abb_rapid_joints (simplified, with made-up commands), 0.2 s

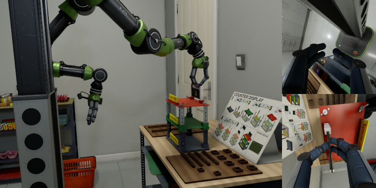R joints -37 49 50 -22 -71 -140, 654 174 333, -8 1 -100, -100 2 8, 0, tips 0 -7 145, 12 8 146, -12 8 145. L joints -2 -52 132 0 -98 -85, 79 132 195, -20 -64 -74, -24 77 -59, 17, tips 0 18 145, 12 -16 146, -12 -16 146. Torso joints 820. Base. Camera 106 -1029 474, 19 97 -14, 98 -19 -3
T_ROB_R: MoveAbsJ [-37.1,49.1,49.9,-21.9,-71.0,-139.7], v10, fine, tool0;
T_ROB_R: g_MoveTo 0.0;
T_ROB_R: Set_thumb [0.0,-6.9,144.6];
T_ROB_R: Set_index [11.5,8.0,146.2];
T_ROB_R: Set_middle [-11.5,7.9,145.5];
T_ROB_L: MoveAbsJ [-1.5,-51.7,131.7,0.2,-98.0,-84.9], v10, fine, tool0;
T_ROB_L: g_MoveTo 16.8;
T_ROB_L: Set_thumb [0.0,17.8,145.2];
T_ROB_L: Set_index [11.5,-16.0,146.1];
T_ROB_L: Set_middle [-11.5,-16.3,146.4];
Set_torso [820.3];
Set_base [0.0,0.0,0.0];

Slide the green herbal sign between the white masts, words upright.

T_ROB_R: MoveAbsJ [-37.1,48.7,49.9,-22.3,-70.4,-139.4], v20, fine, tool0;
T_ROB_R: Set_thumb [0.0,14.3,133.5];
T_ROB_R: Set_index [11.5,-11.5,136.5];
T_ROB_R: Set_middle [-11.5,-10.8,136.0];
T_ROB_L: MoveAbsJ [-1.6,-51.6,131.7,0.3,-98.1,-84.9], v10, fine, tool0;
T_ROB_L: g_MoveTo 17.0;
T_ROB_L: Set_thumb [0.0,18.4,145.3];
T_ROB_L: Set_index [11.5,-16.7,146.5];
T_ROB_L: Set_middle [-11.5,-16.2,146.3];
